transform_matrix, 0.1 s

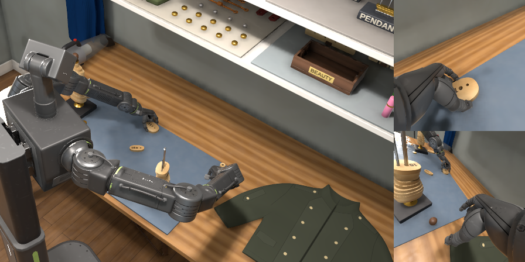R 539 -298 174, -19 15 -97, 62 78 0, 45, tips 13 0 105, 13 78 106, 6 36 62, -8 34 55, -18 33 50. L 635 205 20, 5 -41 -91, -99 -12 0, 33, tips 14 -8 105, 13 -71 105, 5 -36 54, -8 -34 49, -18 -34 44. Base. Camera -374 -1066 1596, 52 50 -70, 76 -64 11
right matrix: -0.760 0.622 -0.190 0.539 0.603 0.783 0.150 -0.298 0.242 0.000 -0.970 0.174; gripper: 0.045; thumb: 0.013 0.000 0.105; index: 0.013 0.078 0.106; middle: 0.006 0.036 0.062; ring: -0.008 0.034 0.055; little: -0.018 0.033 0.050
left matrix: 0.109 -0.993 0.047 0.635 -0.906 -0.118 -0.407 0.205 0.410 0.002 -0.912 0.020; gripper: 0.033; thumb: 0.014 -0.008 0.105; index: 0.013 -0.071 0.105; middle: 0.005 -0.036 0.054; ring: -0.008 -0.034 0.049; little: -0.018 -0.034 0.044
base: 0.000 0.000 0.000

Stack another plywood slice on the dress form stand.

right gripper: 0.044; thumb: 0.012 0.000 0.105; index: 0.013 0.079 0.106; middle: 0.006 0.037 0.061; ring: -0.008 0.034 0.054
left matrix: 0.094 -0.995 0.037 0.633 -0.909 -0.101 -0.404 0.200 0.405 0.004 -0.914 0.043; gripper: 0.018; thumb: 0.014 -0.025 0.103; index: 0.014 -0.054 0.103; middle: 0.005 -0.037 0.052; ring: -0.008 -0.035 0.048; little: -0.018 -0.035 0.043
